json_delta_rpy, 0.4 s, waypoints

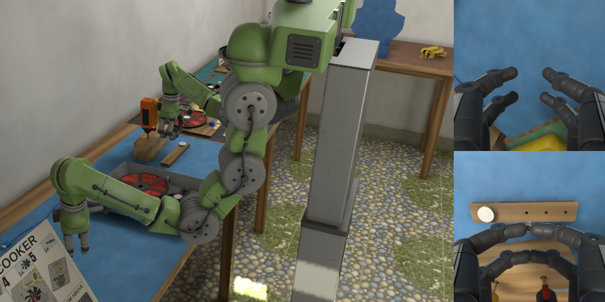R 527 -383 80, 0 0 -100, 0 100 0, 3, tips 19 -10 131, 18 9 131, -18 6 130, -18 -6 129. L 476 307 94, 20 -21 -96, -61 74 -29, 30, tips 19 23 147, 18 -23 147, -18 -23 146, -18 23 147. Base. Camera -193 1188 925, 27 -85 -46, -94 -33 6

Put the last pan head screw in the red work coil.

{"right": {"position": {"x": -22.7, "y": 76.8, "z": 7.2}, "rotation": {"roll": -0.8, "pitch": 1.3, "yaw": 9.2}, "grip": 0.00, "thumb": {"thumb_x": -0.1, "thumb_y": 3.1, "thumb_z": -2.5}, "index": {"index_x": 0.0, "index_y": -5.9, "index_z": -3.1}, "middle": {"middle_x": 0.0, "middle_y": -4.3, "middle_z": -2.0}, "ring": {"ring_x": 0.0, "ring_y": 4.3, "ring_z": -2.1}}, "left": {"position": {"x": -0.7, "y": 0.5, "z": 0.2}, "rotation": {"roll": -0.1, "pitch": 0.0, "yaw": 0.0}, "thumb": {"thumb_x": 0.0, "thumb_y": -0.8, "thumb_z": 0.0}, "index": {"index_x": 0.0, "index_y": 0.4, "index_z": -0.1}, "middle": {"middle_x": 0.0, "middle_y": 0.4, "middle_z": -0.1}, "ring": {"ring_x": 0.0, "ring_y": -0.5, "ring_z": 0.1}}}
